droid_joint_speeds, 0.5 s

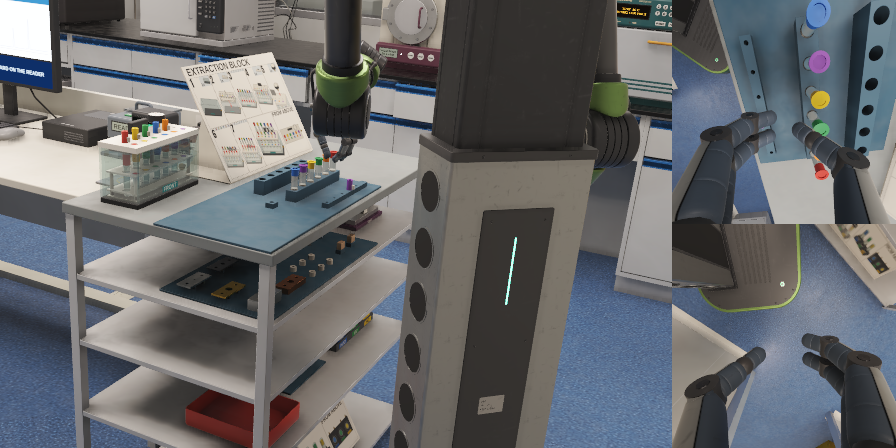R joints 1 -26 85 -1 -99 -1, 151 -223 713, 0 0 -100, 100 0 0, 39, tips 0 -29 145, 12 28 147, -12 28 147. L joints -27 14 89 -34 -82 -122, 559 48 963, 0 1 -100, 84 54 1, 17, tips 0 18 145, 12 -16 146, -12 -16 146. Torso joints 758. Base. Camera -1176 649 1435, 89 -32 -33, -31 -95 7

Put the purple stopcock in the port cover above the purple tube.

[0.00, 0.00, 0.00, 0.00, 0.00, 0.00, 0.69, 0.000, 0.000, 0.000, 0.000, 0.000, 0.000, 0.000, 0.000, 0.000, -0.09, 0.02, -0.16, -0.02, 0.09, 0.12, 0.87, 0.000, 0.000, 0.000, 0.000, 0.000, 0.000, 0.000, 0.000, 0.000, 0.000, 0.000, 0.000, 0.000]
